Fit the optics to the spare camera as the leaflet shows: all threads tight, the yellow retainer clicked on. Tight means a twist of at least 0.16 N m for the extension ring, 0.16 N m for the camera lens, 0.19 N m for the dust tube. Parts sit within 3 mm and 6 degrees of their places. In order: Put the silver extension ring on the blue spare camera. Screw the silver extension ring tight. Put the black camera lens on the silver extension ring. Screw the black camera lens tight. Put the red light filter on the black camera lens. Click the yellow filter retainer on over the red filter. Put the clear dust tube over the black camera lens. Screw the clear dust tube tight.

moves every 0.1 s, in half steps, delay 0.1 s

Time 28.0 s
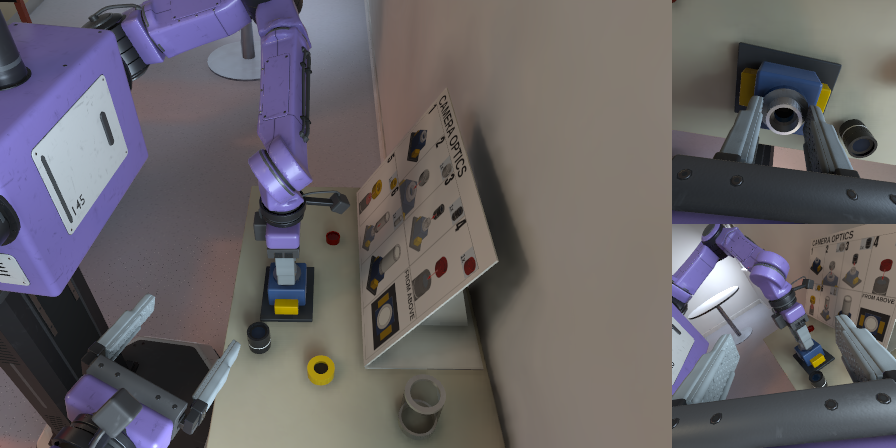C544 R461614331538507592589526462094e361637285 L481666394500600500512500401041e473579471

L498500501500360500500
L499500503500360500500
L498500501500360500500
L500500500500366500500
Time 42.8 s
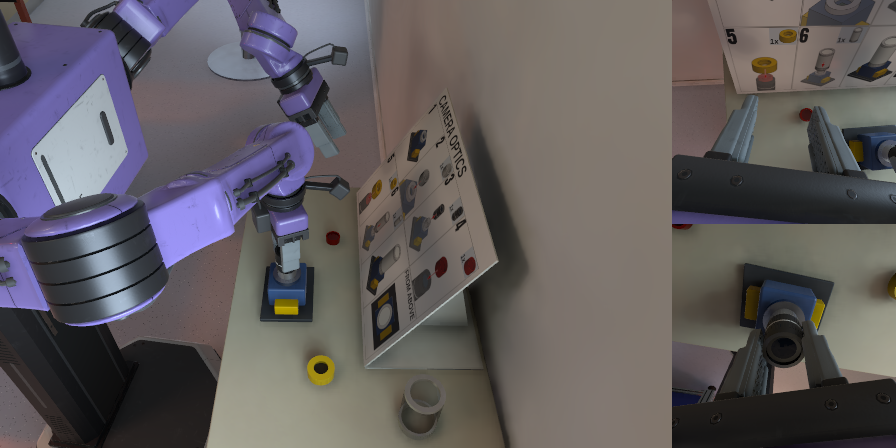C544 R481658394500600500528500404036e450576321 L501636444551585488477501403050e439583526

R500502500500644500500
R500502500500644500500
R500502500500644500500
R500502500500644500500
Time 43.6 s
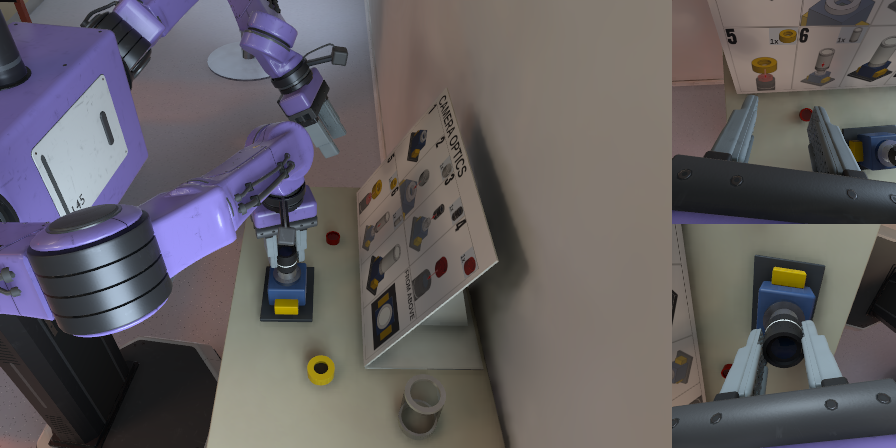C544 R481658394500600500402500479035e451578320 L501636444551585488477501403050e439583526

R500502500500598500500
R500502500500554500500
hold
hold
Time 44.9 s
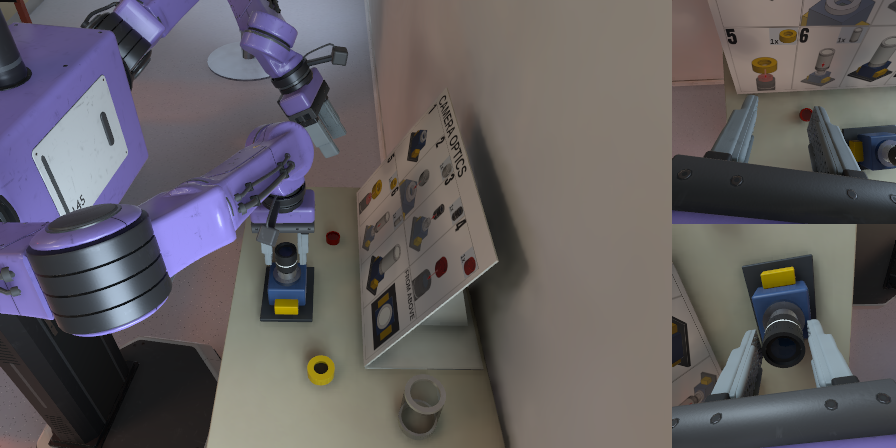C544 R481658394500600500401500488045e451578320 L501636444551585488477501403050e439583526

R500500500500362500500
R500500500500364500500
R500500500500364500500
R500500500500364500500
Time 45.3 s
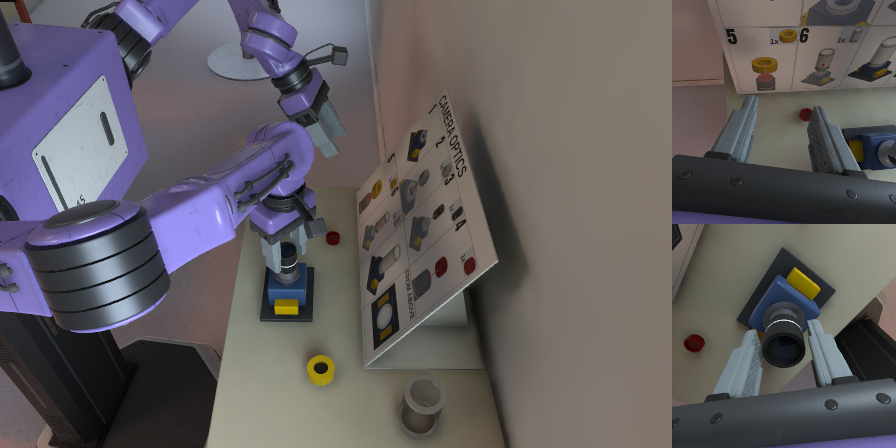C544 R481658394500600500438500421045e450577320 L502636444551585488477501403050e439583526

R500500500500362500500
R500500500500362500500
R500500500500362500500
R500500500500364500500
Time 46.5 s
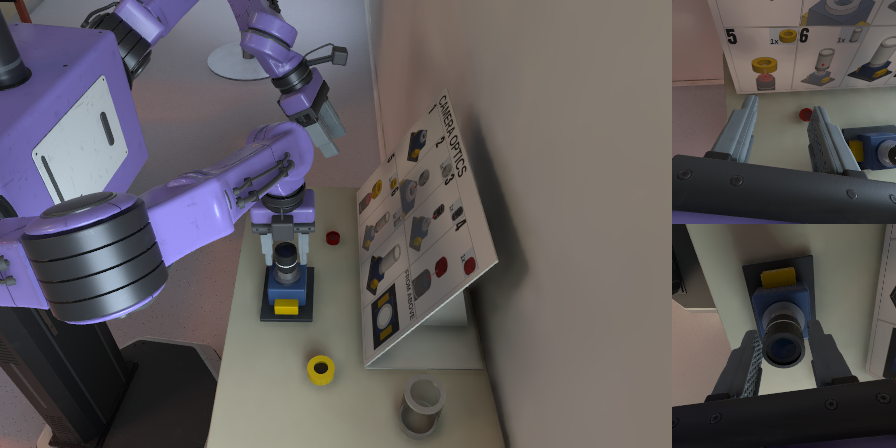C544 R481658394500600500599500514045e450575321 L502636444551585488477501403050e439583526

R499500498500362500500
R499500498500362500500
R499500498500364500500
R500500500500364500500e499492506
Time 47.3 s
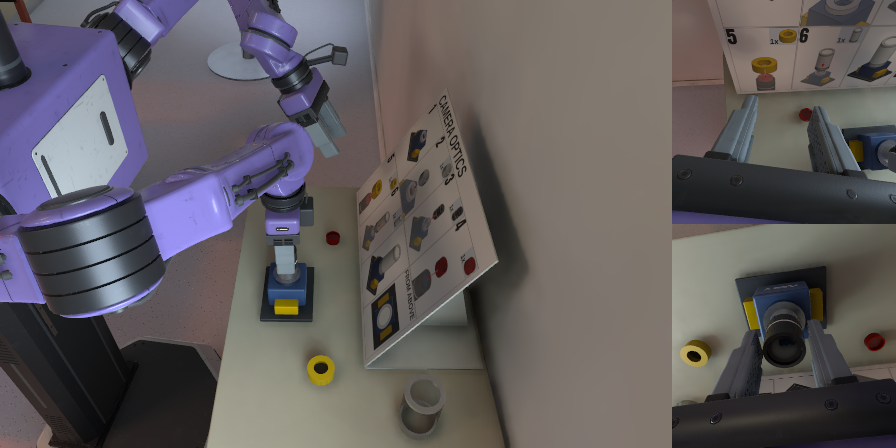C544 R481658394500600500486500599045e450574322 L502636444551585488477501403050e439583526

hold
hold
hold
hold
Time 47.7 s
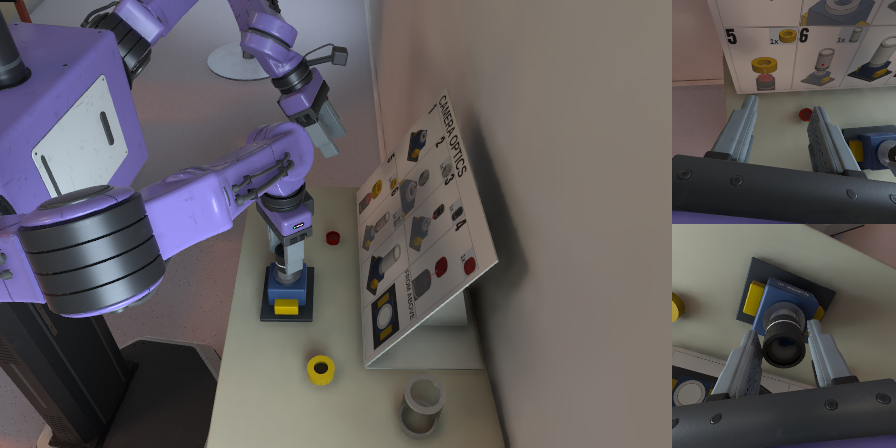C544 R481658394500600500447500585045e450574322 L501636444551585488477501403050e439583526

R500500500500520500484
R500500500500542500500
R500500500500578500500
R500500500500606500500
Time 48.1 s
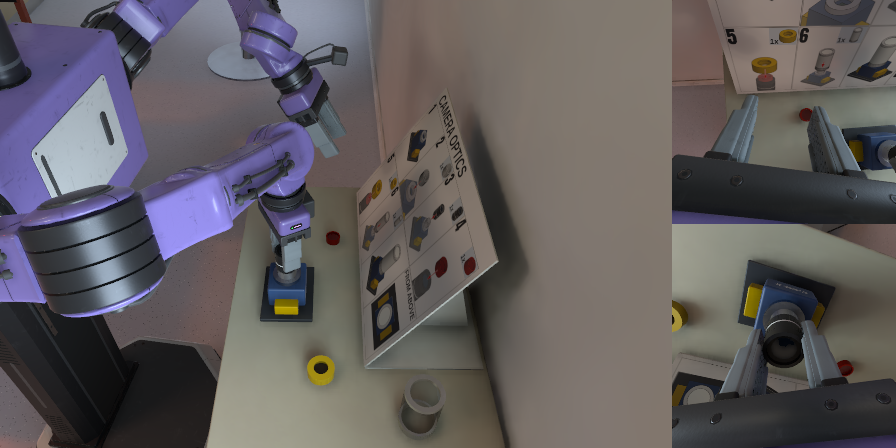C544 R481658394500600500459500591035e450574322 L502636444551585488477501403050e439583526

R500500500500626500493
R500500500500634500500
R500500500500636500500
R500500500500636500500
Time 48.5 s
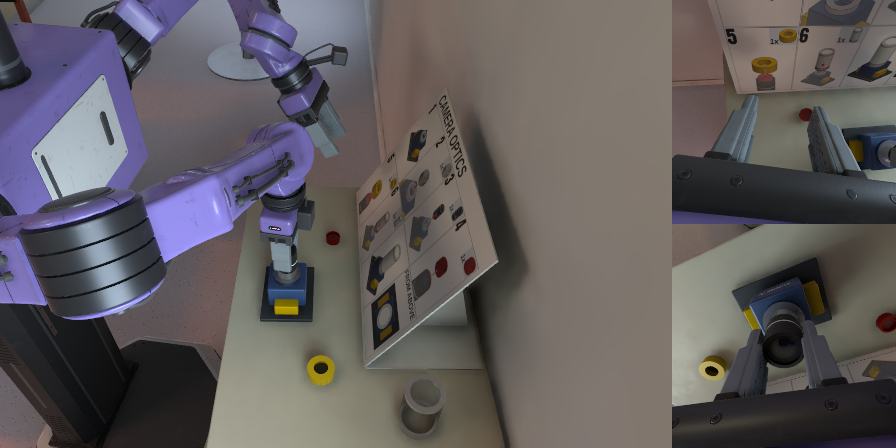C544 R481658394500600500528500596035e450575322 L501636444551585488477501403050e439583526

R500500500500636500500
R500500500500636500500
R500500500500636500500e498496501
R500500500500636500500
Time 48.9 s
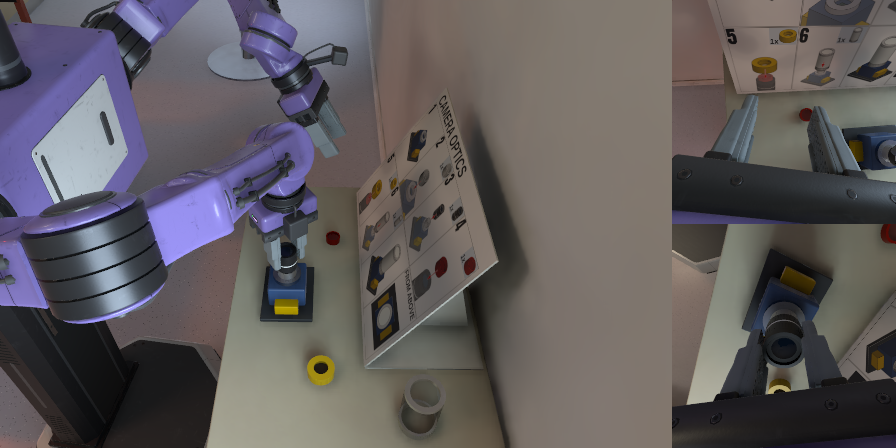C544 R481658394500600500588500548035e450575321 L501636444551585488477501403050e439583526

R500500500500636500500
R500500500500636500500
R500500500500636500500
R500500500500636500500
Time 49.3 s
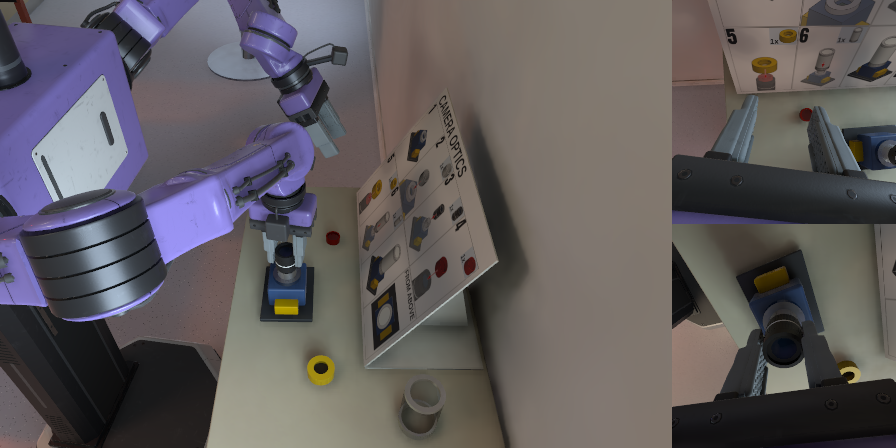C544 R481659394500600500596500472035e450575321 L501636444551585488477501403050e439583526

R500500500500636500500
R500500500500636500500
R500500500500636500500
R500500500500636500500
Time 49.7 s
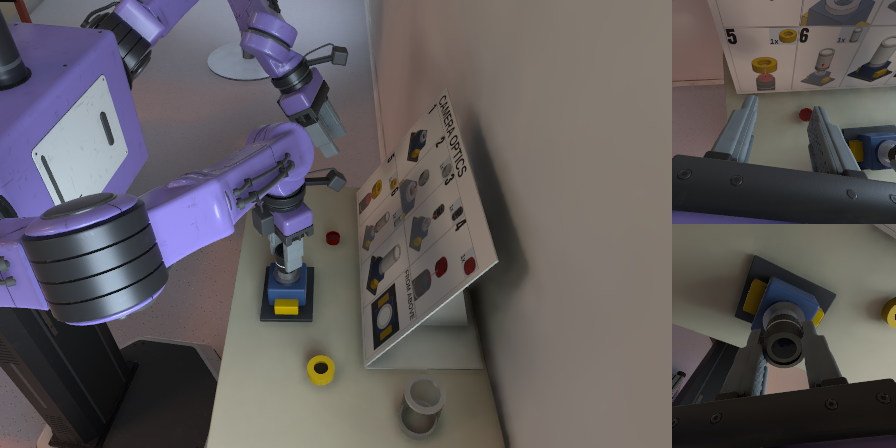C544 R481659394500600500549500413035e450576321 L501636444551585488477501403050e439583526

R500500500500636500500
R500500500500636500500
R500500500500636500500
R500500500500636500500
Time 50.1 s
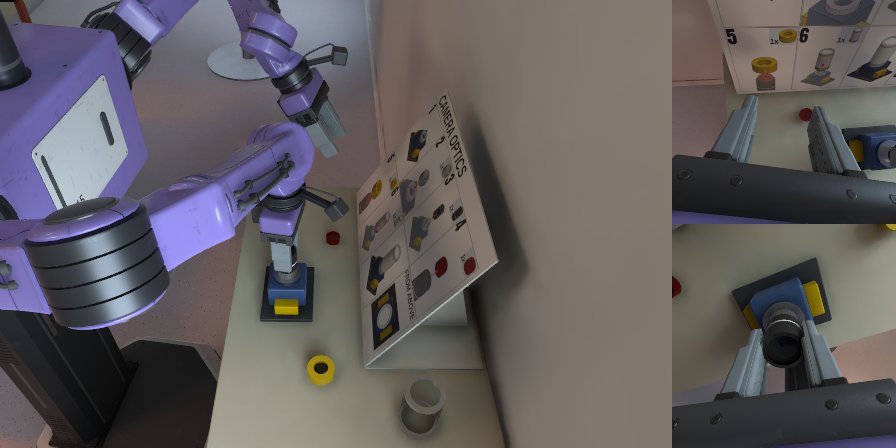C544 R481659394500600500473500404035e450577321 L501636444551585488477501403050e439583526

R500500500500636500500
R500500500500636500500e500500500
R500500500500636500500
R500500500500636500500
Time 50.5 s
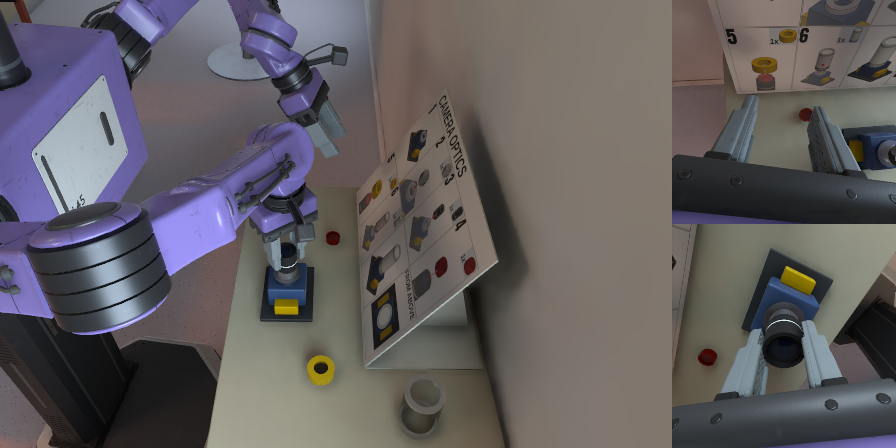C544 R481659394500600500413500451035e451578320 L501636444551585488477501403050e439583526

R500500500500636500500
R500500500500630500500
R500500500500592500500
R500500500500550500500
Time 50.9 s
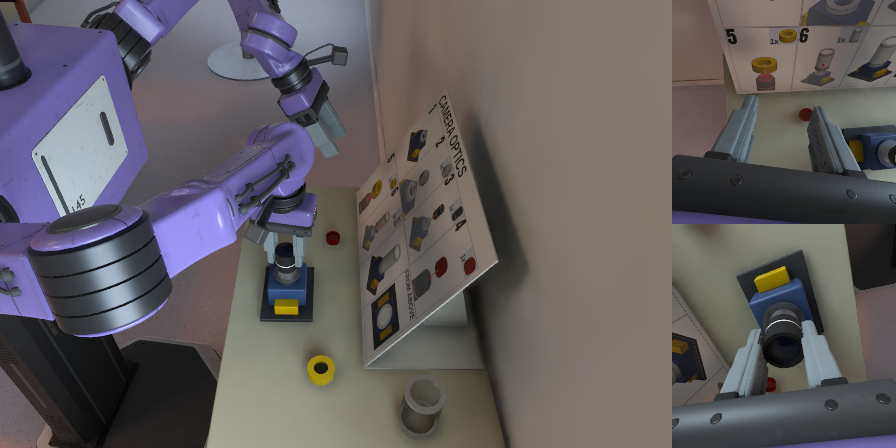C544 R481659394500600500403500525035e451578320 L502636444551585488477501403050e439583526

hold
hold
hold
R500500500500482500510
R500500500500458500500
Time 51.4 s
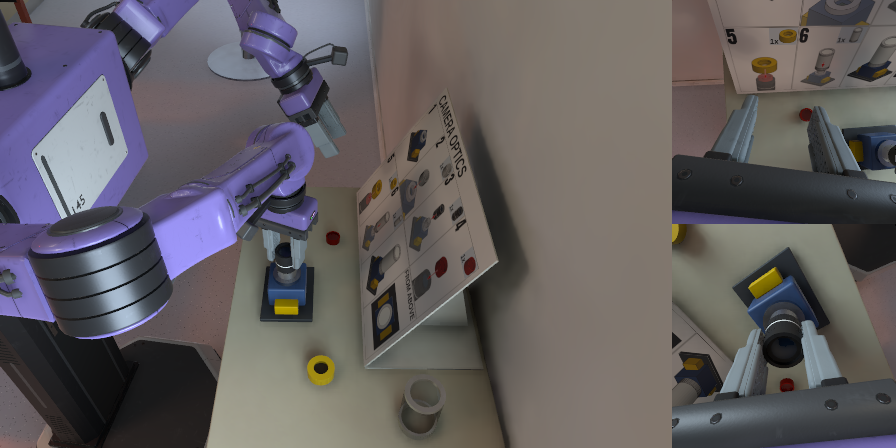C544 R481659394500600500407500538035e451578320 L501636444551585488477501403050e439583526

R500500500500422500500
R500498500500394500500
R500498500500374500500
R500500500500368500500
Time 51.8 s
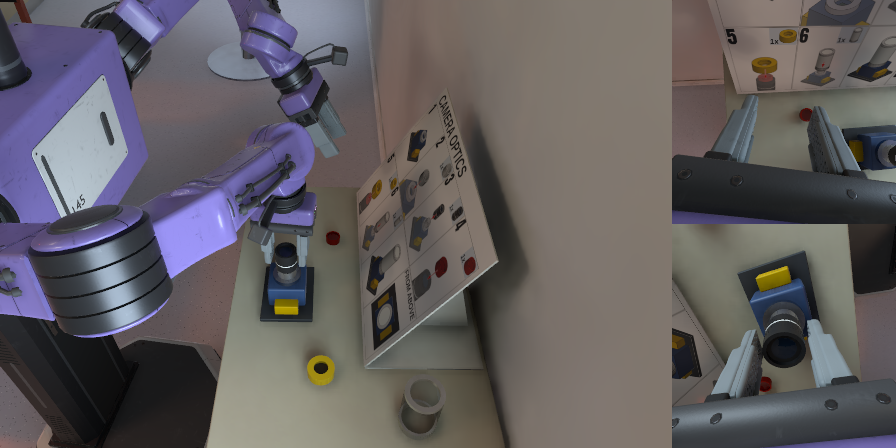C544 R481659394500600500400500503045e451578320 L502636444551585488477501403050e439583526

R500500500500364500500
R500500500500364500500
R500500500502364499500
R498500501502364499500
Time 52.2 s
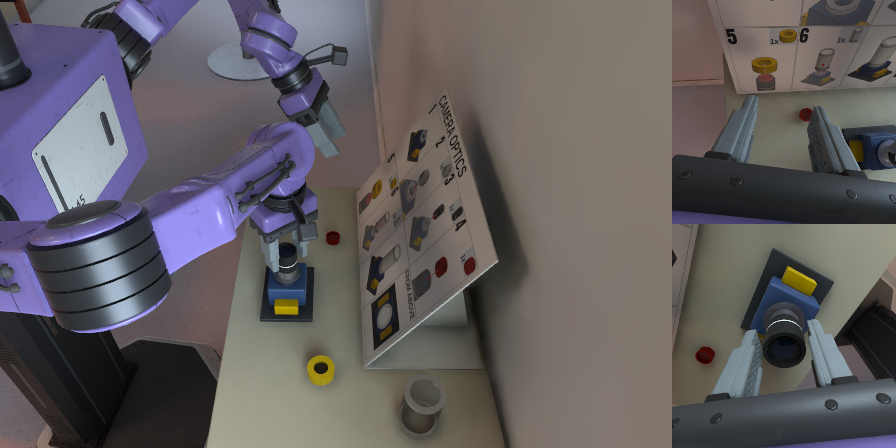C544 R481659394500600500426500432045e451577320 L502636444551585488477501403050e439583526

R497500499500364500500
R499500498500364500500
R500500500500364500500
R500500500500364500500
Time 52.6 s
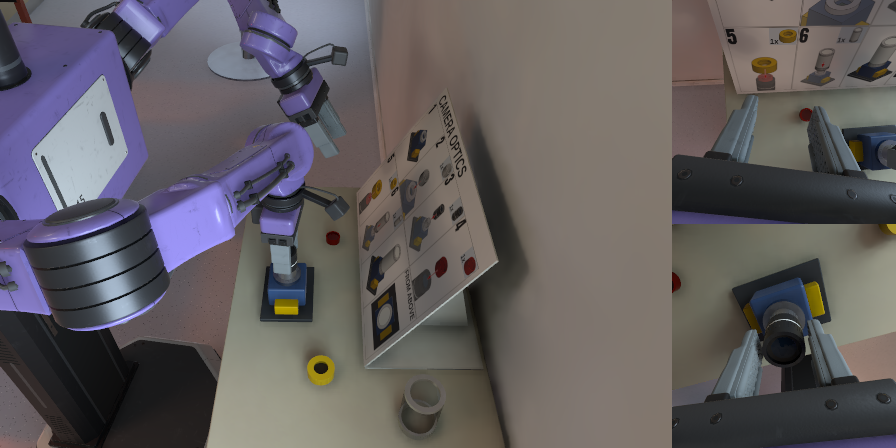C544 R481659394500600500496500400045e450577321 L501636444551585488477501403050e439583526

R500500500500364500500
R500500500500364500500
R500500500500364500500
R500498500500364500500
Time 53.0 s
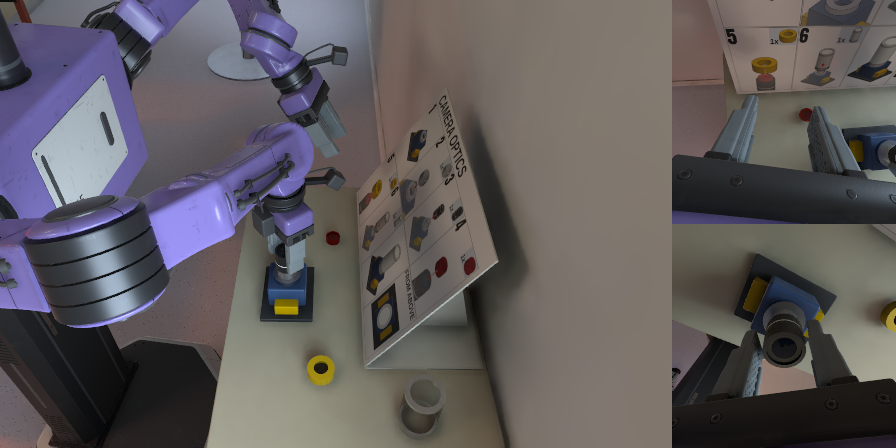C544 R481659394500600500568500426045e450576321 L502636444551585488477501403050e439583526

R500498500500364500500
R500500500500364500500
R500500500500364500500
R500500500500364500500e498492504
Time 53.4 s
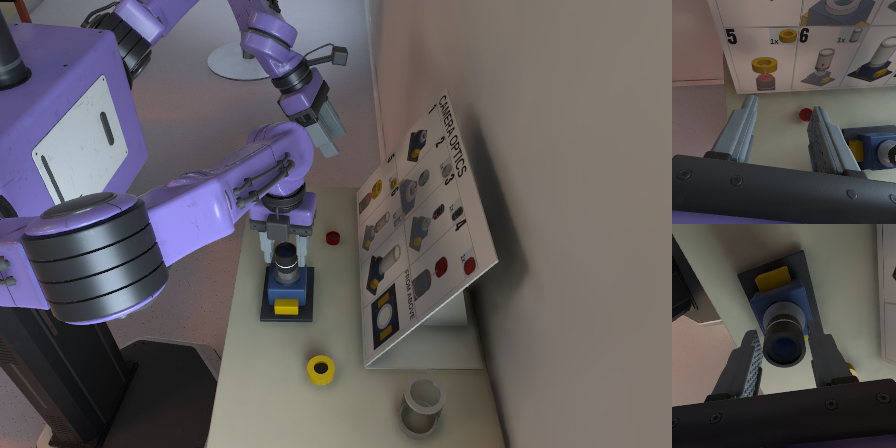C544 R481658394500600500600500496045e450576321 L502636444551585488477501403050e439583526

R500500500500364500500
R500500500500364500500
R500500500500364500500
R500500500500364500500
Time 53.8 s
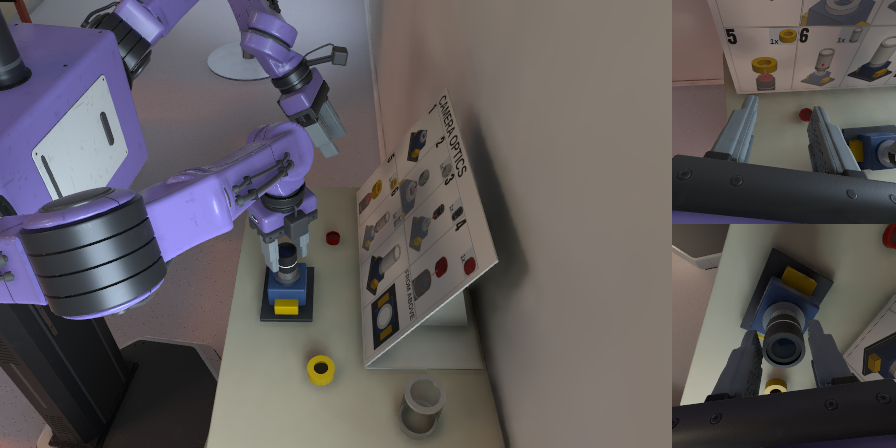C544 R481659394500600500574500567045e450575322 L501636444551585488477501403050e439583526

R500500500500366500500
R500500500500366500500
R500500500500364500500
R499500498500370500500
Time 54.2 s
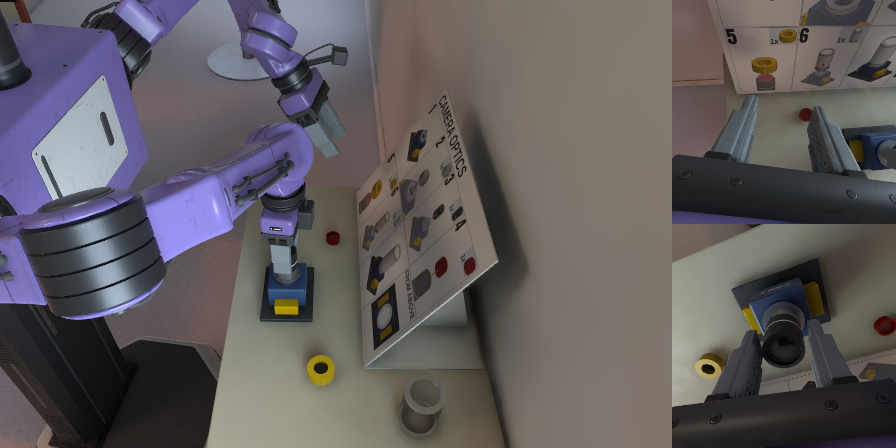C544 R481659394500600500505500600045e450575322 L502636444551585488477501403050e439583526

R499500498500408500500
R499500498500450500500
R500498500
hold
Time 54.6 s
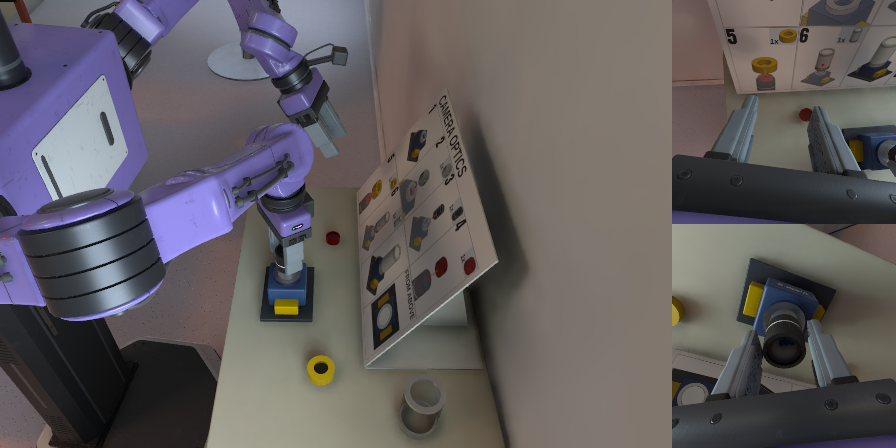C544 R481659394500600500449500586045e450575321 L502636444551585488477501403050e439583526

hold
hold
R500500500500520500484
R500500500500542500500
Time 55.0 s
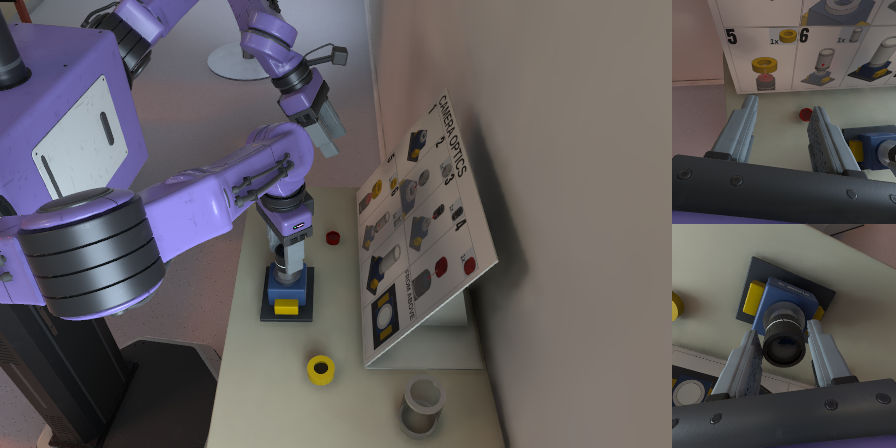C544 R481658394500600500447500585045e450574321 L502636444551585488477501403050e439583526

R500500500500578500500
R500500500500606500500
R500500500500626500493
R500500500500634500500e499496503
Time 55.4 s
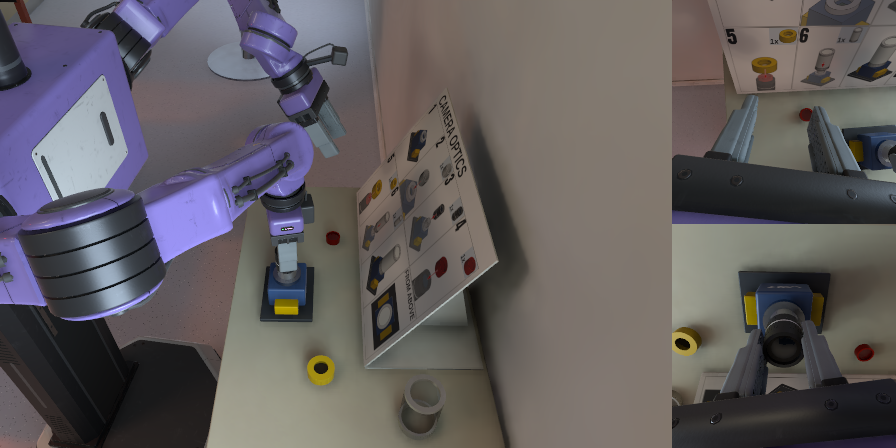C544 R481658394500600500489500599035e450575321 L501636444551585488477501403050e439583526

R500500500500636500500
R500500500500636500500
R500500500500636500500
R500500500500636500500
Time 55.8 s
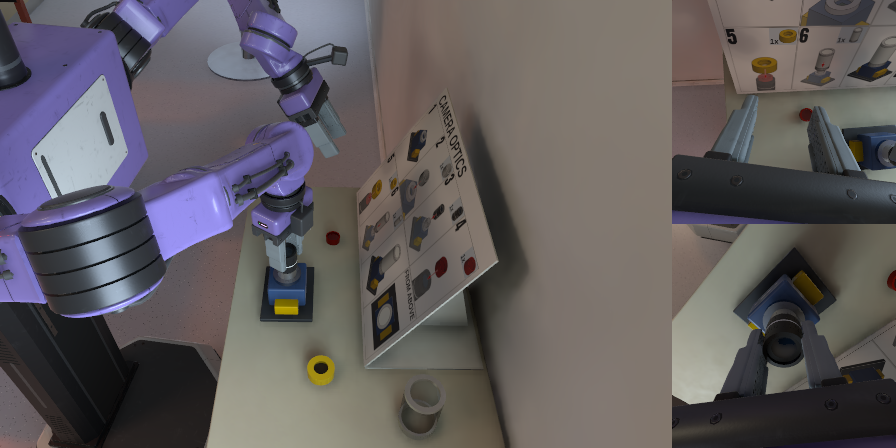C544 R481658394500600500562500578035e450574322 L501636444551585488477501403050e439583526

R500500500500636500500
R500500500500638500500
R500500500502638499500
R500500500502636499500
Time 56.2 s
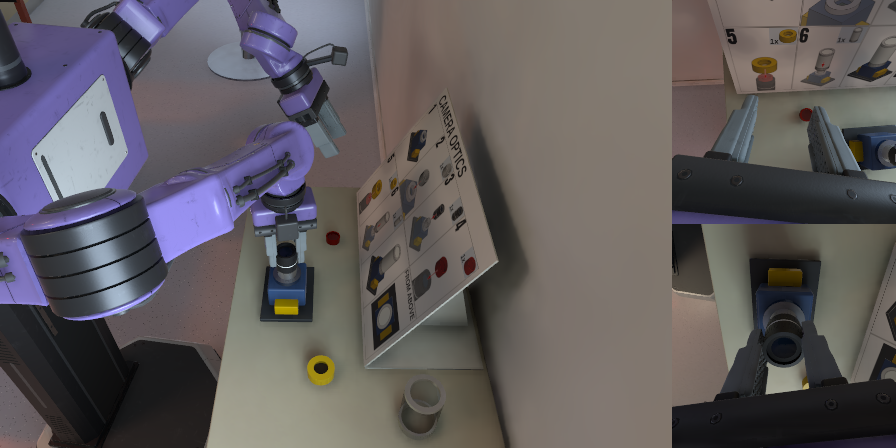C544 R481659394500600500599500511035e450575322 L501636444551585488477501403050e439583526

R500500500502636499500
R500500500500636500500
R500500500500636500500
R500500500500636500500e500498500
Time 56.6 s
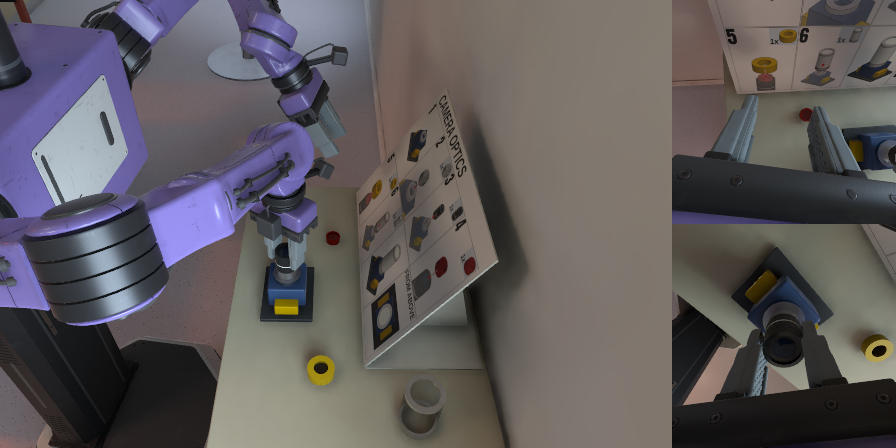C544 R481659394500600500578500437035e450576321 L502636444551585488477501403050e439583526

R500500500500636500500
R500500500500636500500
R500500500500636500500
R500500500500636500500
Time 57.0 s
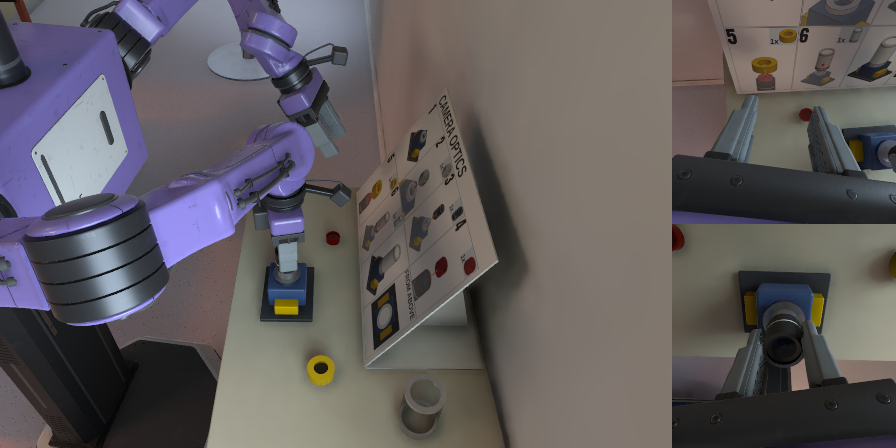C544 R481659394500600500511500401035e450576321 L501636444551585488477501403050e439583526

R500500500500638500500
R500500500500638500500
R500500500500638500500
R500500500500636500500
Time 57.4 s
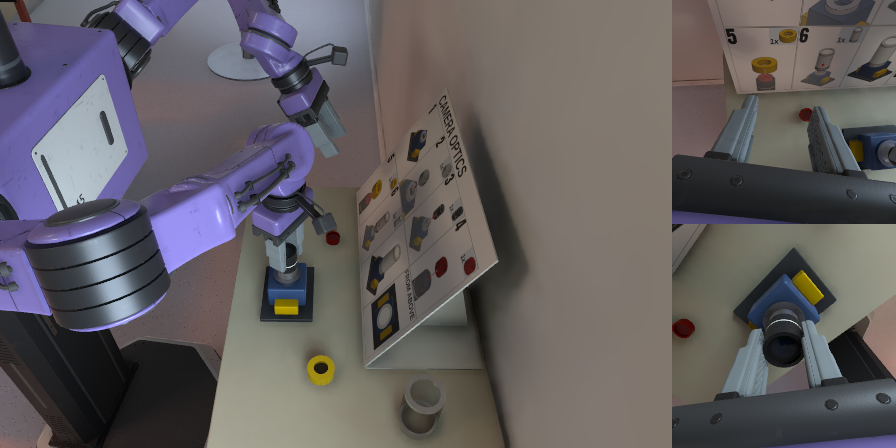C544 R481659394500600500437500422035e451577320 L501636444551585488477501403050e439583526

R500500500500636500500
R500500500500636500500
R500500500500636500500
R500500500500630500500e500500500
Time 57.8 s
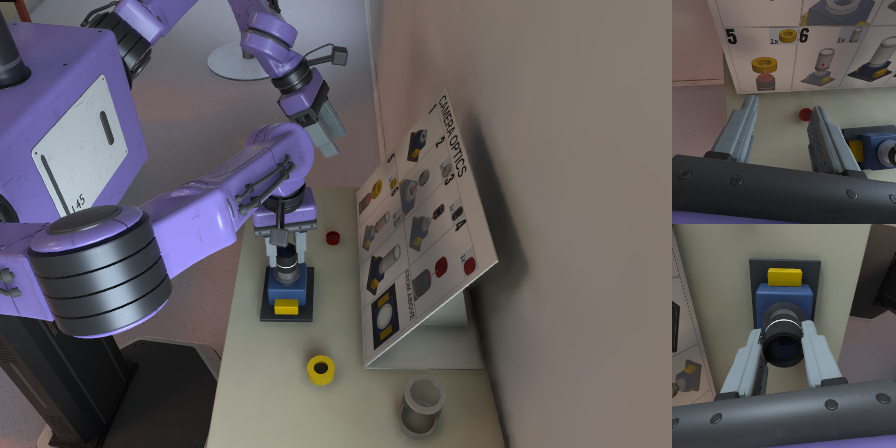C544 R481659394500600500401500489035e451578320 L502636444551585488477501403050e439583526

R500500500500592500500
R500500500500550500500
hold
hold
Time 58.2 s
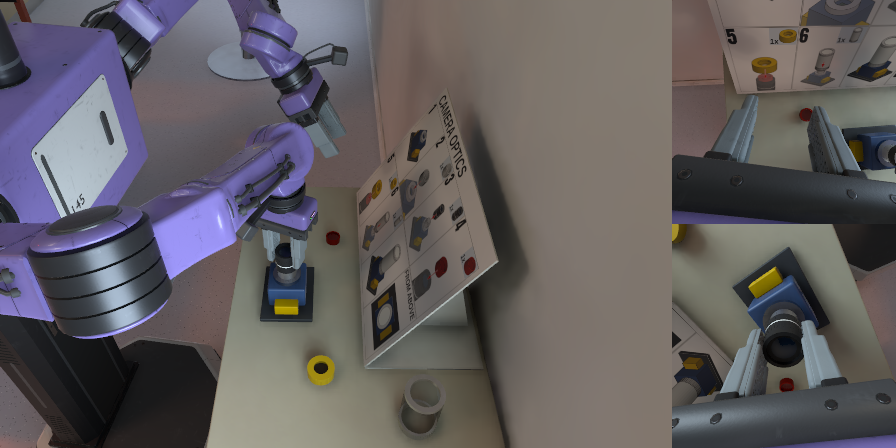C544 R481659394500600500408500538035e451578320 L501636444551585488477501403050e439583526

hold
R500500500500482500510
R500500500500458500500
R500500500500422500500
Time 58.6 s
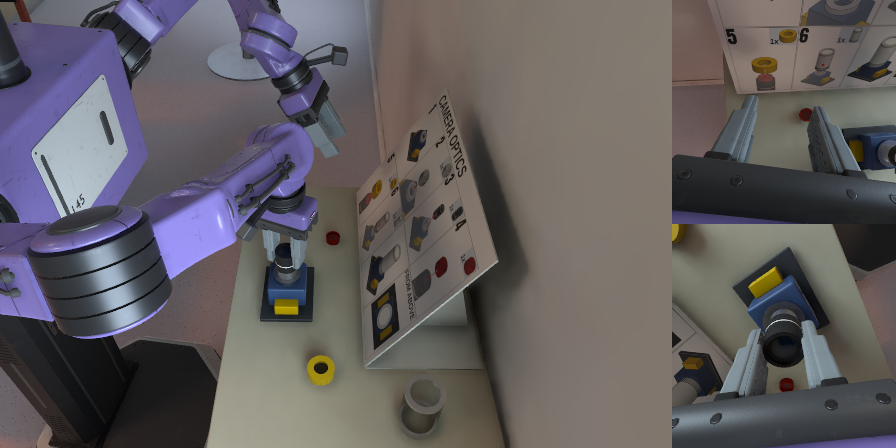C544 R481659394500600500406500535045e451578320 L501636444551585488477501403050e439583526

R500500500500394500500
R500500500500374500500
R500500500500368500500
R500500500500364500500
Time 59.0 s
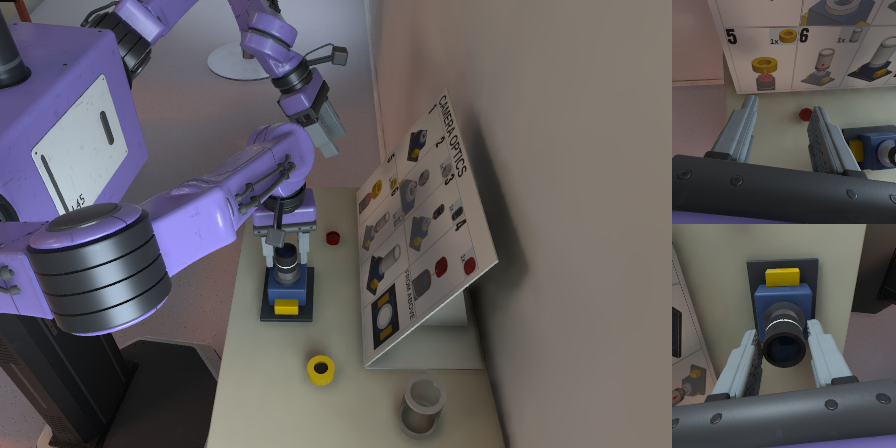C544 R481659394500600500403500476045e451578320 L501636444551585488477501403050e439583526

R500500500500364500500
R500500500500364500500
R500500500499364498500
R500500500500364500500
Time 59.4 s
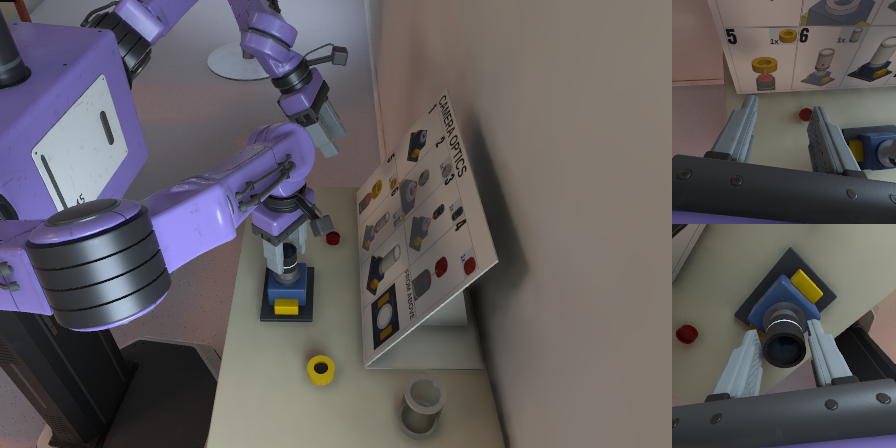C544 R481659394500600500448500415045e451577321 L502636444551585488477501403050e439583526

R497500499500364500500
R499500498500364500500
R500500500500364500500
R500500500500364500500
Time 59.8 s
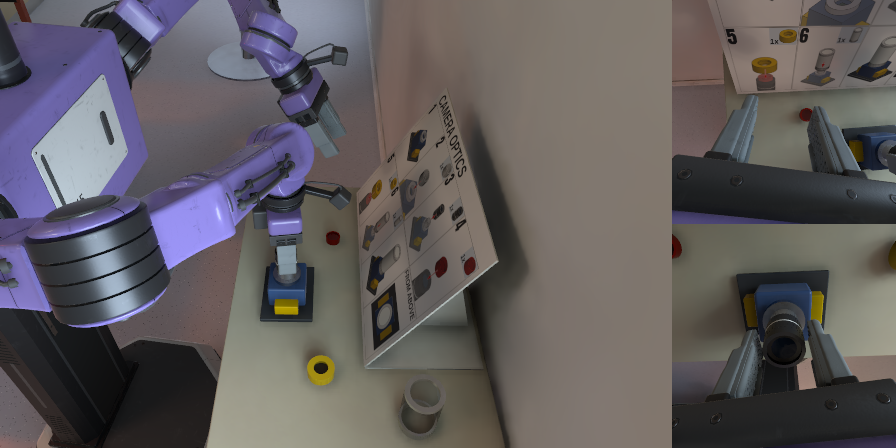C544 R481659394500600500524500403045e450576321 L502636444551585488477501403050e439583526

R500500500500364500500
R500500500500364500500
R500498500500364500500
R500498500500364500500
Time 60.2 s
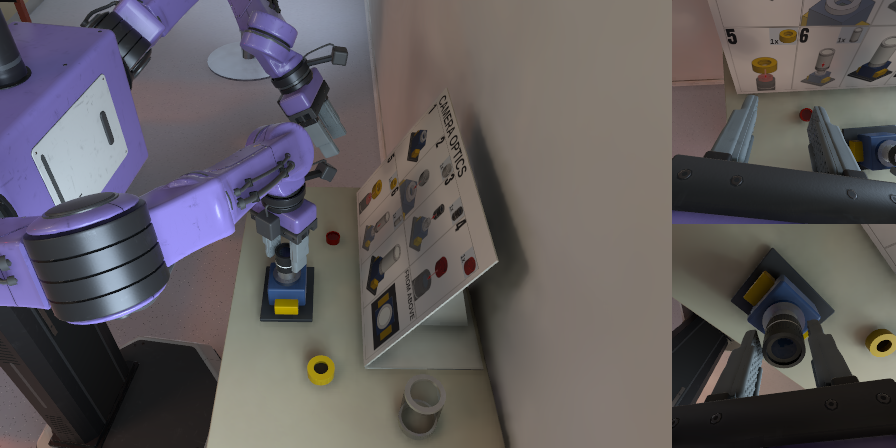C544 R481659394500600500585500448045e450576321 L502636444551585488477501403050e439583526

R500500500500364500500
R500500500500364500500
R500500500500364500500
R500500500500364500500
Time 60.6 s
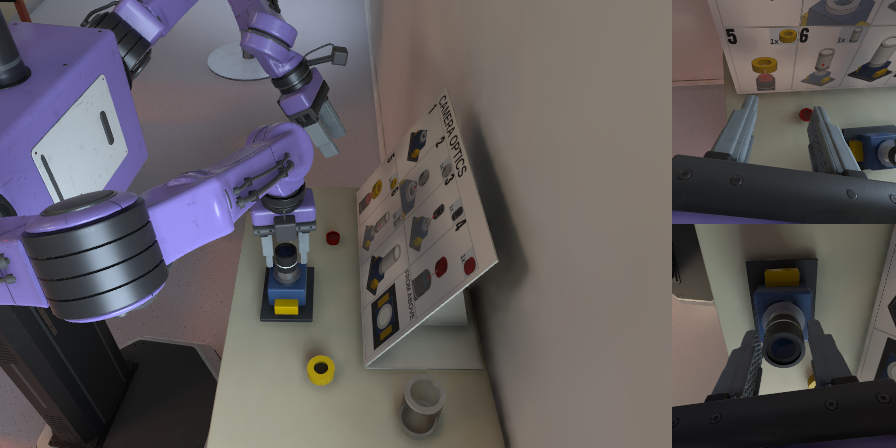C544 R481659394501600500597500524045e450575321 L502636444551585488477501403050e439583526

R500500500500364500500
R500500500500364500500
R500500500498364501500
R499500498498364501500
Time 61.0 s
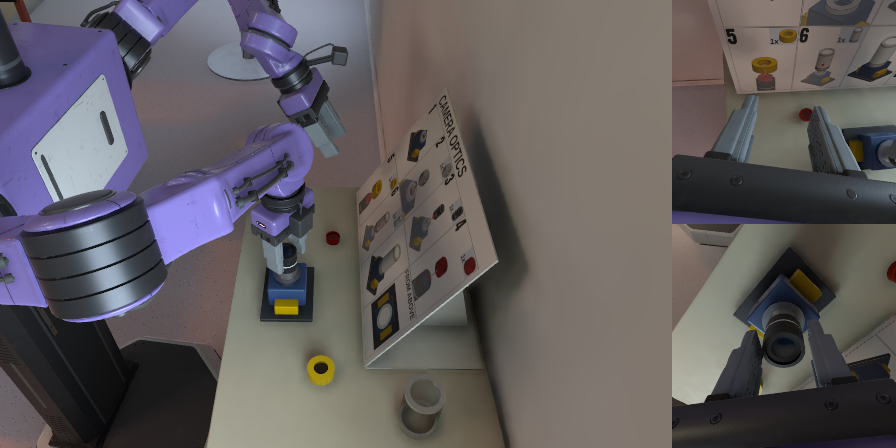C544 R481659394501600500552499585045e450575321 L502636444551585488477501403050e439583526

R498500501498364501500
R500500500500366500500
R500500500500372500500
R500500500500408500500
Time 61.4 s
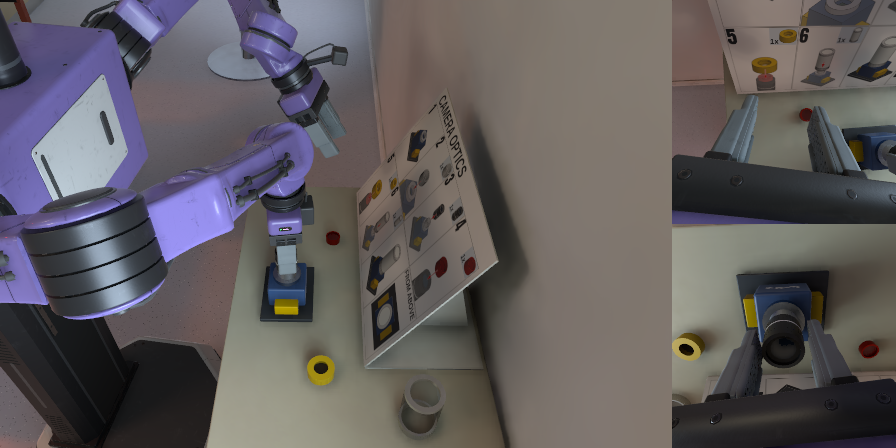C544 R481659394500600500477500597045e450575322 L502636444551585488477501403050e439583526

R500500500500450500500
hold
hold
hold
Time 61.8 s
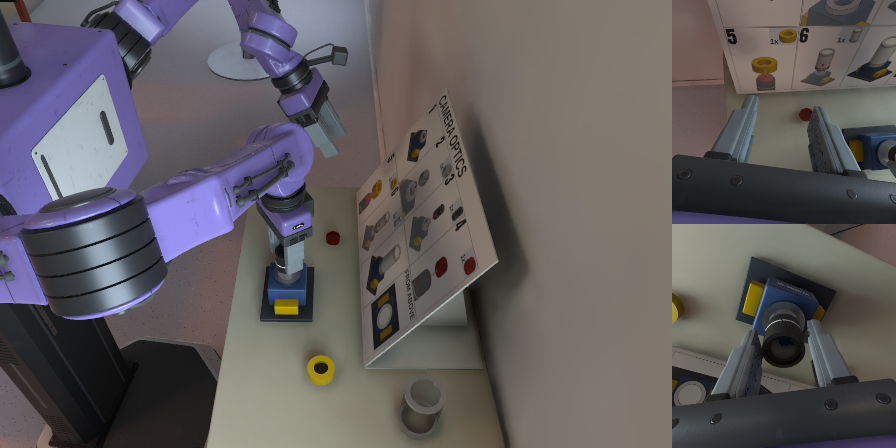C544 R481659394500600500448500586045e450575322 L502636444551585488477501403050e439583526

R499498498500518500485
R499498498500542500500
R500500500500576500500e498494504
R500500500500604500500
R500500500500622500500
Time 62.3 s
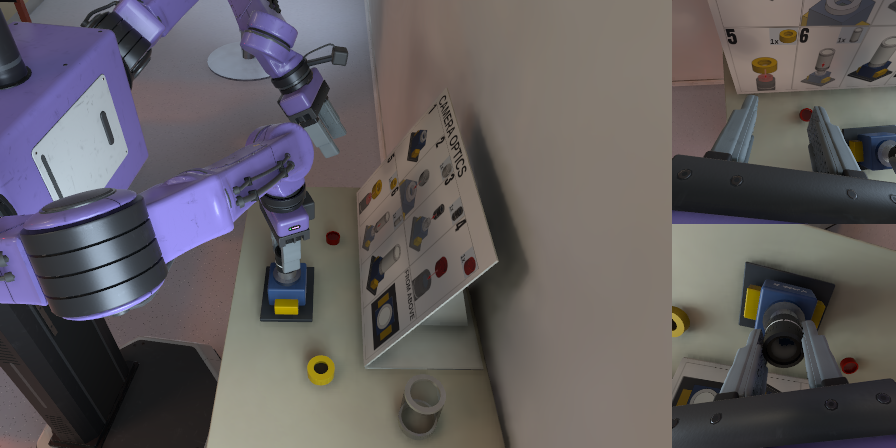C544 R481659394500600500466500594036e450575321 L502636444551585488477501403050e439583526

R500500500500630500492
R500500500500632500500
R500500500500634500500
R500500500500634500500
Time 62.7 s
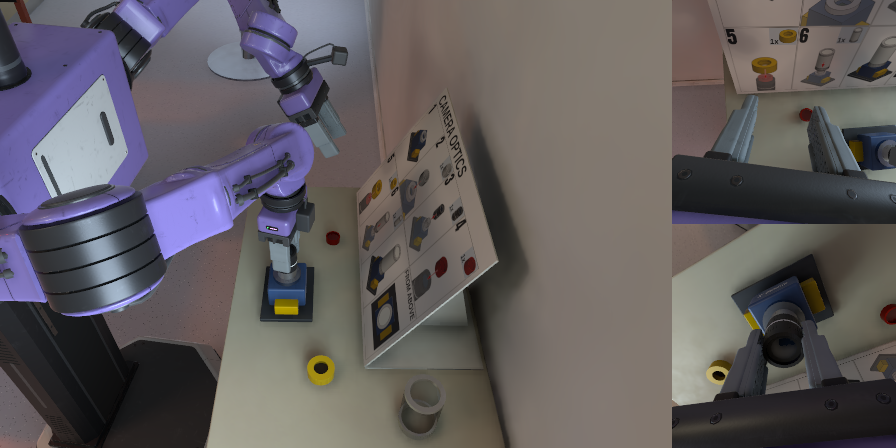C544 R481659394500600500536500593036e450574322 L502636444551585488477501403050e439583526

R500500500500632500500
R500500500500632500500
R500500500502632499500
R500500500502632499500
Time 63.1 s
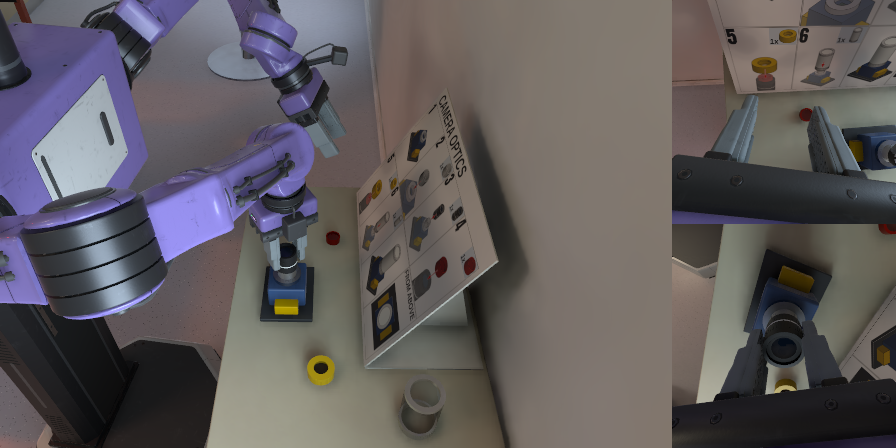C544 R481659394500600500591500543036e450575322 L501636444551585488477501403050e439583526

R500500500500632500500
R500500500500632500500
R500500500500632500500
R500500500500632500500
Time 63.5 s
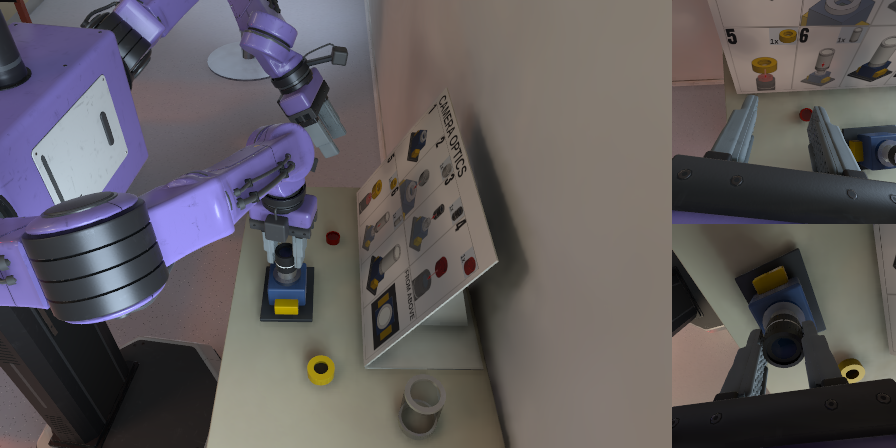C544 R481659394500600500595500468036e450576321 L501636444551585488477501403050e439583526

R500500500500632500500e500498500
R500500500500634500500
R500500500500634500500
R500500500500632500500
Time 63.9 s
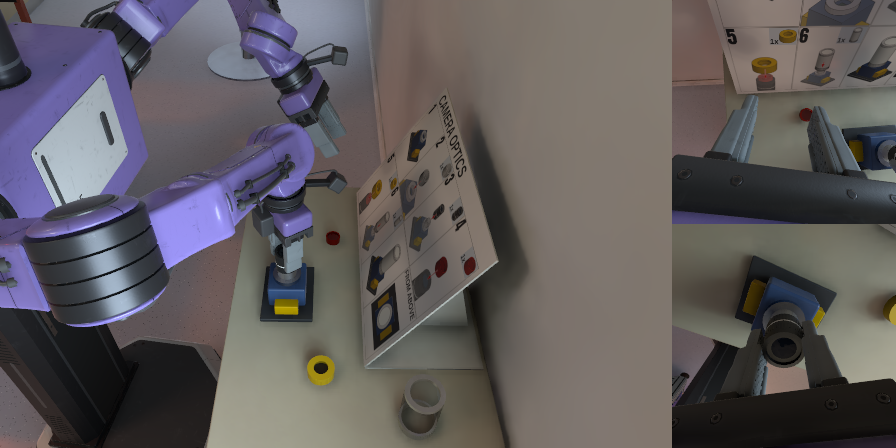C544 R481659394500600500547500412036e450576321 L501636444551585488477501403050e439583526

R500500500500632500500
R500500500500632500500
R500500500500632500500
R500500500500632500500
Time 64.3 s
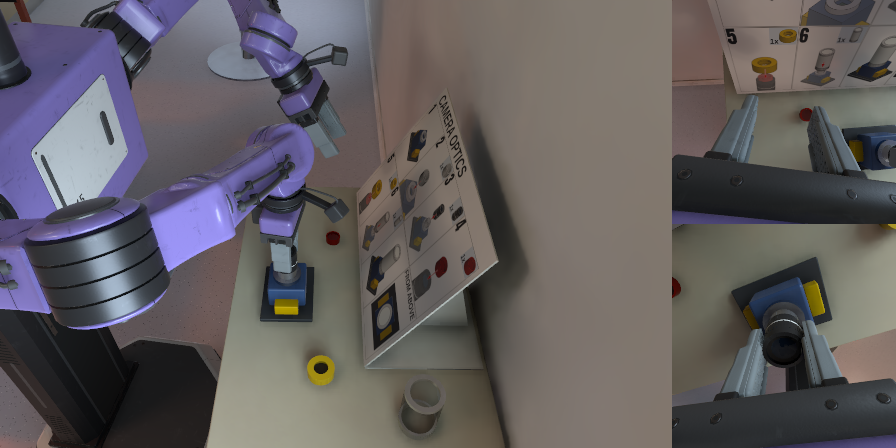C544 R481659394500600500472500404036e451577321 L501636444551585488477501403050e439583526

R500500500500630500500
R500500500500618500500
R500500500500598500500
R500500500500564500500
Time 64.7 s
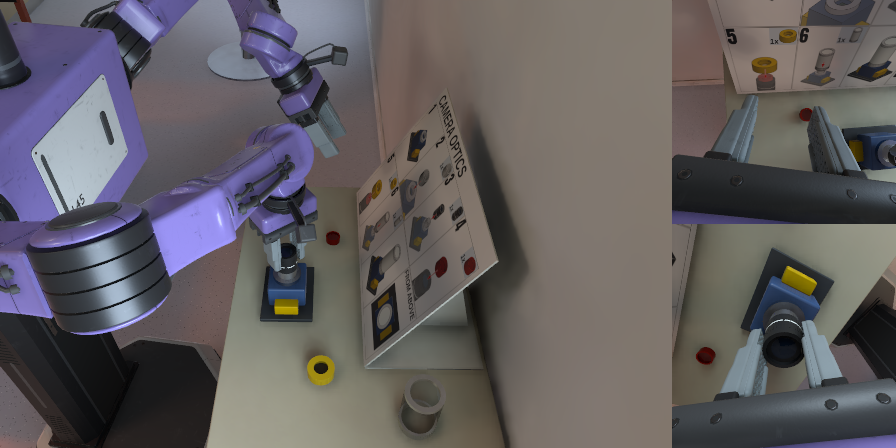C544 R481659394500600500415500448036e451578320 L501636444551585488477501403050e439583526

hold
hold
hold
hold
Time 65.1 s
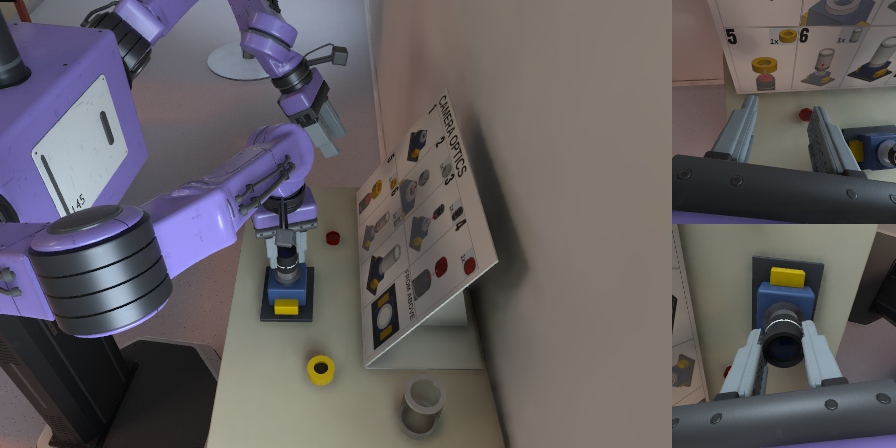C544 R481659394500600500404500472036e451578320 L502636444551585488477501403050e439583526

R500500500500502500518 L500500500500500500503
hold
hold
hold
